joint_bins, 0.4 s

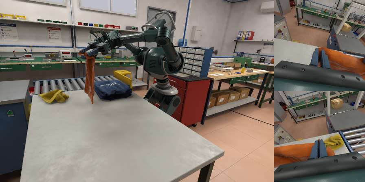R joints 127 21 -115 88 -115 58 79, 649 -81 1169, 88 0 -48, 0 -100 1, 4. L joints 130 25 -119 94 -120 55 85, 644 101 1169, 90 -1 -43, -1 -100 0, 8. Torso joints 347. Base. Camera 871 1061 1274, -49 -81 -33, -86 50 6

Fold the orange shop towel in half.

128 128 128 128 128 128 128 0 128 128 128 128 128 128 128 16 128 128 128 128
